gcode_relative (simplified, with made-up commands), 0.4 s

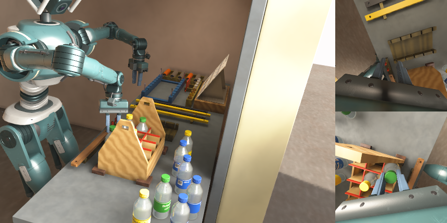R 385 -106 952, 9 -15 -98, -87 -49 0, 29. L 322 359 1006, 0 0 -100, 86 -51 0, 32. Base. Camera 801 -1150 1539, -17 90 -40, 96 24 12

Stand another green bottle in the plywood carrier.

T1 G91 G1 X-1.0 Y-0.1 Z-27.8 A0.0 B0.0 C0.0 S22.8
